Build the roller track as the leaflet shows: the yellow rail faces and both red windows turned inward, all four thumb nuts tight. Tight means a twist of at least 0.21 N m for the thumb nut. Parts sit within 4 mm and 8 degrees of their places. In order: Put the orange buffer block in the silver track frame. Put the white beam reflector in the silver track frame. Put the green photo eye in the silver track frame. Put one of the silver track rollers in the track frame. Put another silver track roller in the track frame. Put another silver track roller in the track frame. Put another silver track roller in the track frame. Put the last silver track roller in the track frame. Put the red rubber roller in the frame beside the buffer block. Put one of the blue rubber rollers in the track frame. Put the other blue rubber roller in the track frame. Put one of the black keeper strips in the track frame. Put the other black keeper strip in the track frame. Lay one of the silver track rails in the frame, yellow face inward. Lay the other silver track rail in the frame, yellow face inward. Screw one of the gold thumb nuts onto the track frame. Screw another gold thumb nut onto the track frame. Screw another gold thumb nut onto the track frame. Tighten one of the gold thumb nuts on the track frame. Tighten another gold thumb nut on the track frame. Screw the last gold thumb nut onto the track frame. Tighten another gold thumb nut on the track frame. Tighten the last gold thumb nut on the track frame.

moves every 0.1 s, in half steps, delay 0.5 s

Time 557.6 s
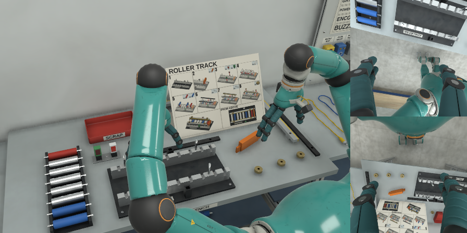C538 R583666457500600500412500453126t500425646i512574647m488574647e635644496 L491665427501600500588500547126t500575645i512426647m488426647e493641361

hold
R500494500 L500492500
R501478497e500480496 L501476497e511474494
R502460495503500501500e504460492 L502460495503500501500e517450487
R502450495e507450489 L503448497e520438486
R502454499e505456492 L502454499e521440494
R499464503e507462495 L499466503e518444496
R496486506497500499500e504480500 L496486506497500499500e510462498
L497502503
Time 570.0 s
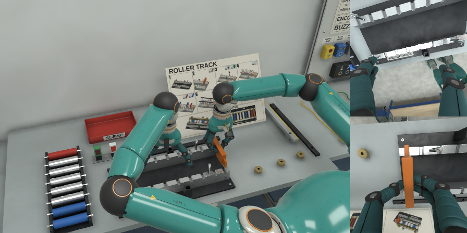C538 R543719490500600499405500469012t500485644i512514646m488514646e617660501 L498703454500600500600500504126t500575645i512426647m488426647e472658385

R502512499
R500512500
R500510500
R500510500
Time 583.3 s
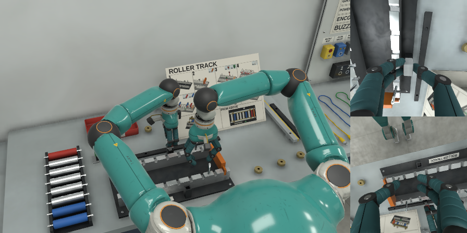C538 R525703460499600499401499486035t500474645i512526646m488526646e596647487 L499723501500600499469501595013t500515645i512485646m488485646e453665442

L500500500
hold
L500500500t500493497i500506498m500506498
Lt500499500i500501500m500501500
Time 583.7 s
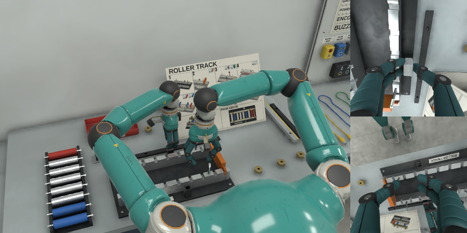C538 R525703460499600499401499486035t500474645i512526646m488526646e596647487 L499724501500600499469501595013t500515645i512485646m488485646e453665443

L500502500t500501500i500499500m500499500
Lt500502500i500497500m500497500
Lt500503500i500496500m500496500
Lt500508500i500492500m500492500
Lt500508500
hold
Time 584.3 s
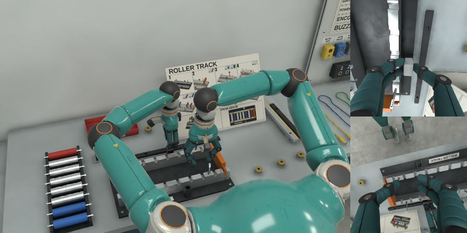C538 R525703460499600499401499486035t500474645i512526646m488526646e596647487 L499724501500600499469501595015t500516645i512484647m488484647e453665443

hold
R512500504 L500488500
R534500511 L500470500
R563500521 L487454500
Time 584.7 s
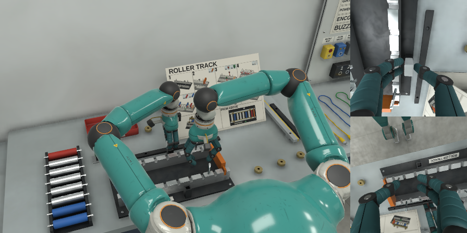C538 R525703460499600499401499486035t500474645i512526646m488526646e596647487 L499725501500600499469501595027t500522646i512478647m488478647e453665443

R590500530 L468446499
R604500533 L438456500
R610502536e621508493 L406472499
R610502536 L386492498e456498461
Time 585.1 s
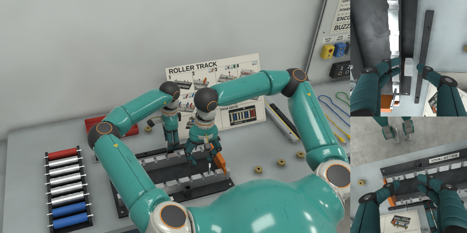C538 R527703460499600499401499486035t500474645i512526646m488526646e599647488 L499723501500600499469501595033t500526645i512475647m488475647e453664442

R606500533 L382506499e460498462
R587500527 L385512500e463508463
R561500520 L384514499501500502500e467514470
R535502513 L382522497e472514472
